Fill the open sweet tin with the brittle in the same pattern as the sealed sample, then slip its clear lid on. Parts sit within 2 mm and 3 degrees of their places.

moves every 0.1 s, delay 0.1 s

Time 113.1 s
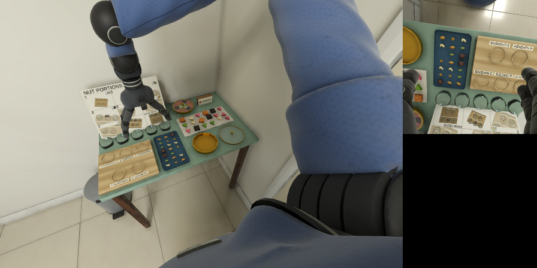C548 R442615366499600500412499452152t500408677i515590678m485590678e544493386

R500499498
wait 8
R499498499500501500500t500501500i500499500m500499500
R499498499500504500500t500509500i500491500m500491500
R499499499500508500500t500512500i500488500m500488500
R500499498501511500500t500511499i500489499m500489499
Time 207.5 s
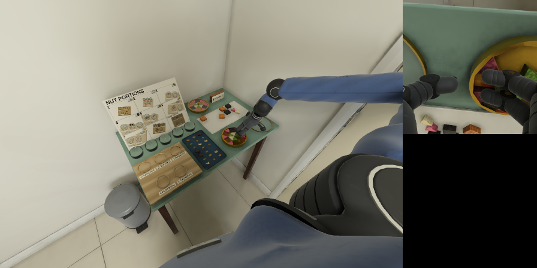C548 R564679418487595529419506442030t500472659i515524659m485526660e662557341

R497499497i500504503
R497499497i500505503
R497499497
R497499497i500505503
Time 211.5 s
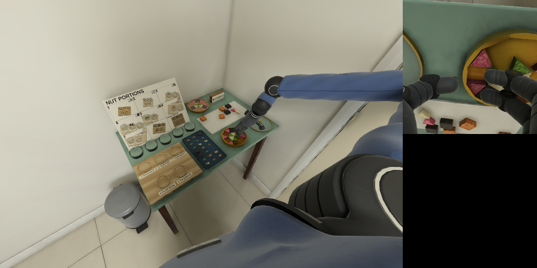C548 R560674417487595529419507442032t500472659i515528661m485526660e660556343

R493498500
hold
hold
R506498499
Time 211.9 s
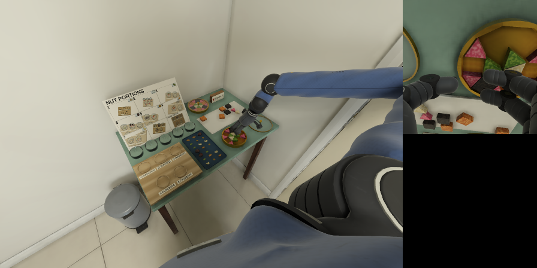C548 R558674418487595529419507442032t500472659i515527660m485526660e659556344

R513499500
R517504500
R517508500
R511509500
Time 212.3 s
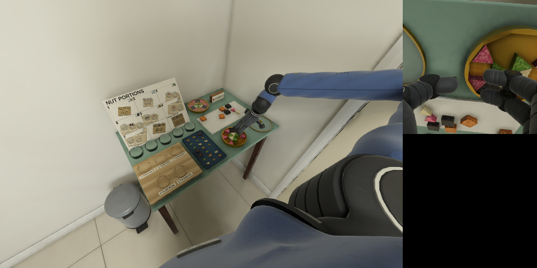C548 R563675418487595529419507442032t500472659i515527660m485526660e662556340

R505507499
R500505499
R499504498
R499502498
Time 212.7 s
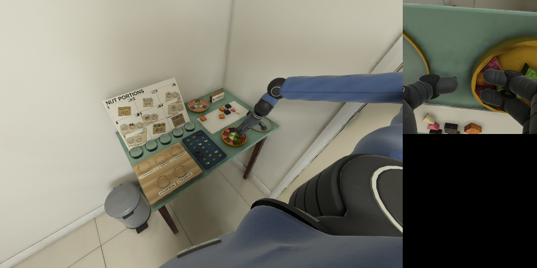C548 R565679418487595529419507442032t500472659i515527660m485526660e662557340

R498501497
R498500497
R498500497
R497500497i500502502
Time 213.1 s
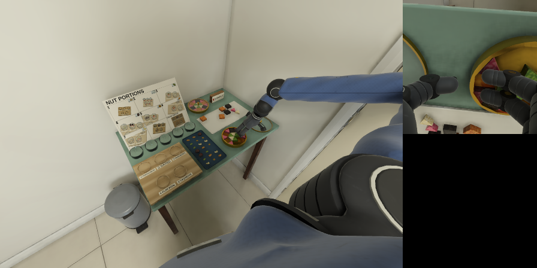C548 R565679418487595529419507442031t500472659i515525659m485526660e662557341

R497499497
R497499497i500503502
R497499497i500504503
R497500497
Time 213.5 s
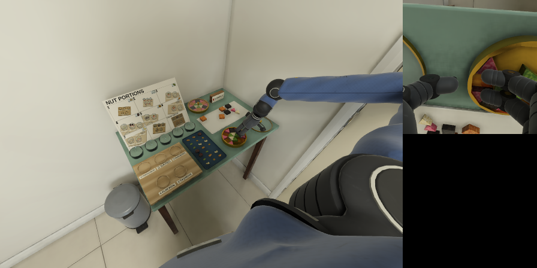C548 R564679418487595529419507442030t500472659i515524659m485526660e662557341

R497499497i500505503
R498496497
R498493498
R494488499i500504502
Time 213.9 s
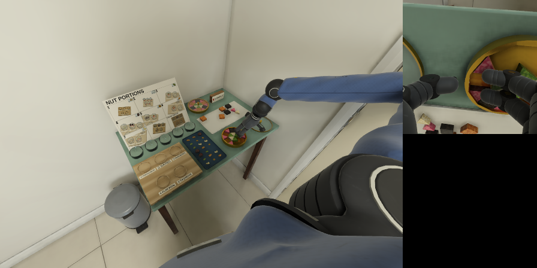C548 R563679417487595529419507442031t500473659i515526661m485526660e662557341

R489484501i500500499
R486487501i500498498
R488494501i500497498
R493497500
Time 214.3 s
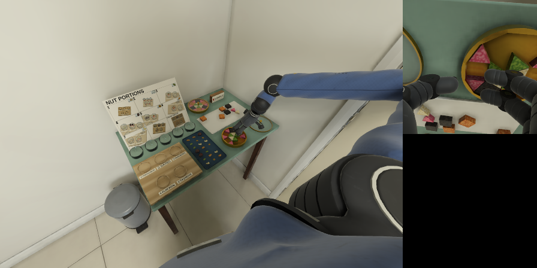C548 R559674417487595529419507442032t500472659i515529661m485526660e660556343

R498498499499500500500
hold
hold
R506498499
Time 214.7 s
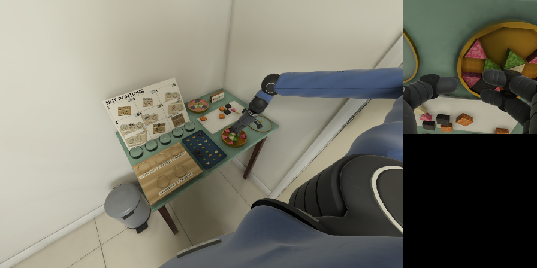C548 R558674417487595528419506442032t500472659i515527660m485526660e659556345

R512499499
R517503499
R517507500501500500500
R511508500
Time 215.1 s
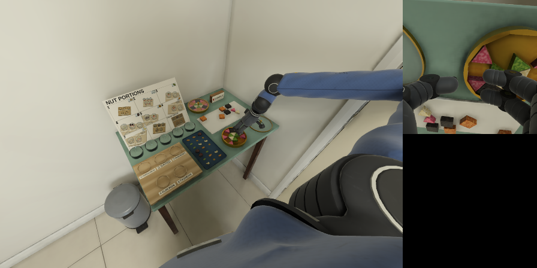C548 R562675418487595528419506442032t500472659i515527660m485526660e662556341

R505507499
R500506499
R499505498
R499502498
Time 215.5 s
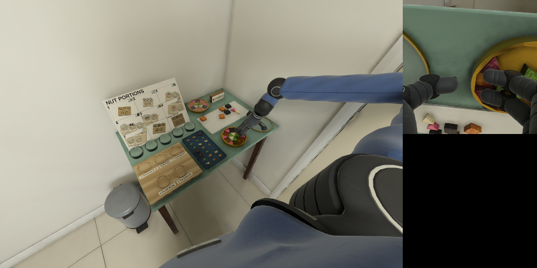C548 R565679418487595528419506442032t500472659i515527660m485526660e662557340

R498500497
Ri500501501
R497500498
R497499498
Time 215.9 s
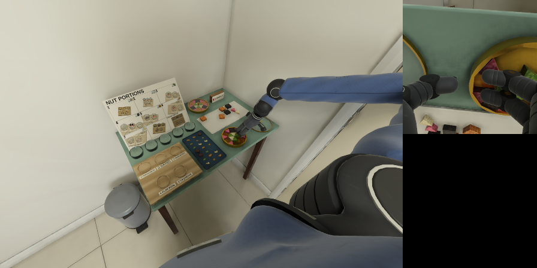C548 R565679418487595528419506442031t500472659i515525659m485526660e662557340

R497499497i500503502
R497499497
R497499498
R497499498i500504503
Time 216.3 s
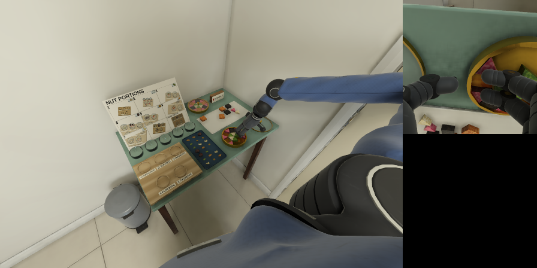C548 R563679417487595528419506442030t500473659i515525659m485526660e662557341

R497499498
R498496498i500504503
R498492498i500504503
R493487499i500504502
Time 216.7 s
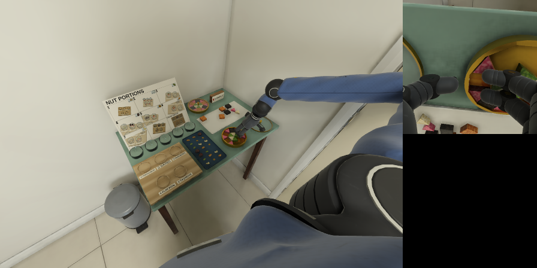C548 R563679417487595528419506442032t500473659i515527661m485526660e662557341

R488484501i500500499e495496508
R487487501i500498498e493494510
R489493501e493496508
R493498499
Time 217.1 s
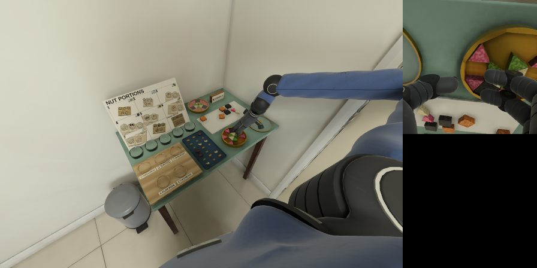C548 R559674417487595529419507442032t500472659i515528661m485526660e660556343

hold
hold
R500498499
R501498499
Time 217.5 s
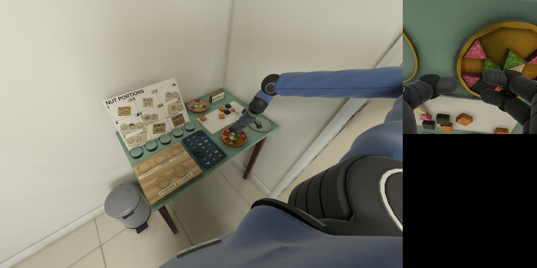C548 R558674417487595529419507442032t500472659i515527660m485526660e659555345

R506498500
R512499500
R517503499
R517508499
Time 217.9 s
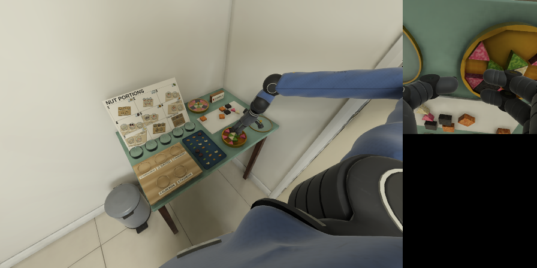C548 R560674418487595528419507442032t500472659i515527660m485526660e661555343

R511508499
R505507500
R501506499
R500505498
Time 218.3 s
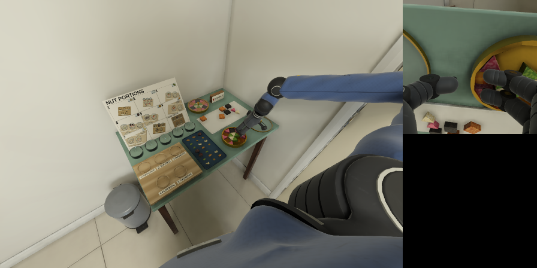C548 R565678418487595528419506442032t500472659i515527660m485526660e662556340

R499502498
R498500498
R497500498
R497499498
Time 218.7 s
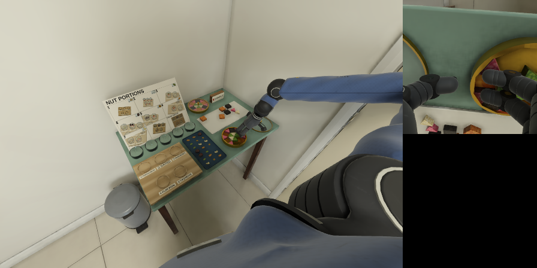C548 R565679418487595528419506442031t500472659i515525659m485526660e662557341

R497499498i500502502
R496499498
R496499498i500503503
R496499498i500504503
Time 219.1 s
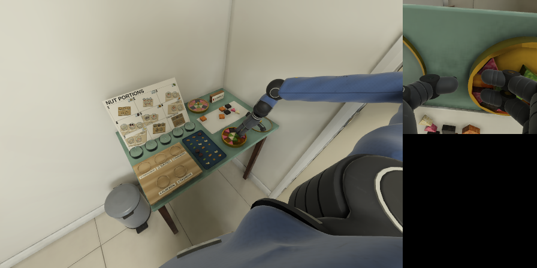C548 R564679418487595528419506442030t500472659i515524659m485526660e661556341

R497499498
R497499498i500505503
R498496498
R497492499i500506503
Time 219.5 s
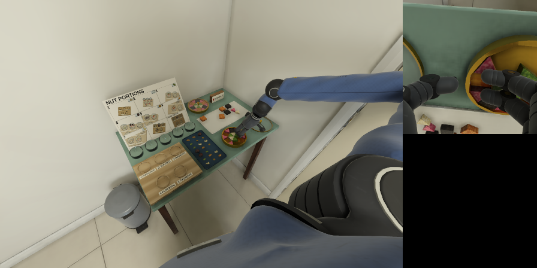C548 R563679417487595528419506442030t500473659i515524659m485526660e661556342

R493487500
R489484500i500500499
R487487500i500497498
R489494499
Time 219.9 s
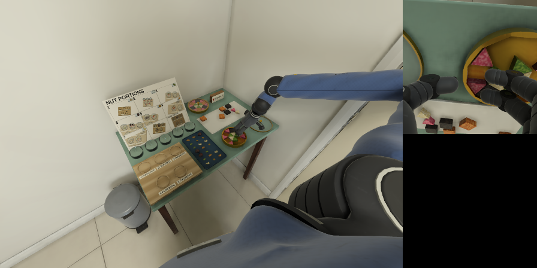C548 R560675417487595529419506442033t500472659i515529661m485526660e660556343

R493498499
hold
hold
hold
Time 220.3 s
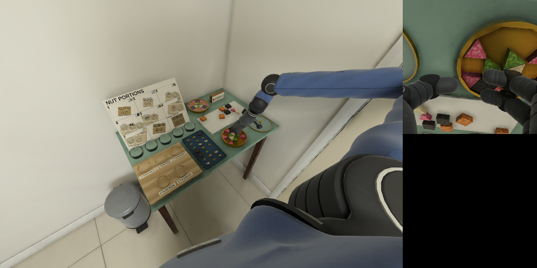C548 R558674417487595529419507442032t500472659i515527660m485526660e659555345

R498495506t500497500i500503500m500503500
R497493514500502499500
R495493524498509499500
R494495533496518499500
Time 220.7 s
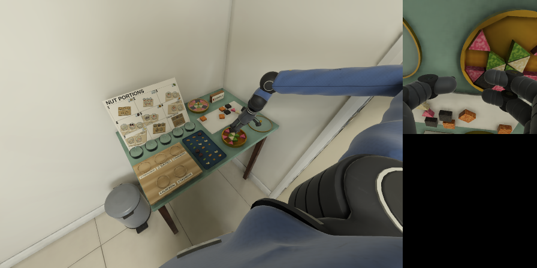C548 R557672424489595528416506446037t500470659i515529660m485529660e655555349

R491495541495528498500e459490545
R490496546493537498500e449488550
R490496549492543499500e443489551
R491497549492547500500
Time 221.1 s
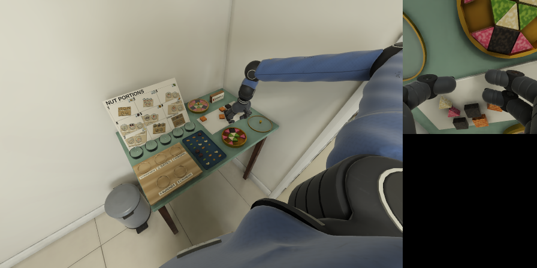C548 R554672439500598522401504484037t500469659i515530660m485529660e642551363

R491497549492548502500
R492499548492548504500
R493501548494545504500e452507530
R492501548495541505500e453509527
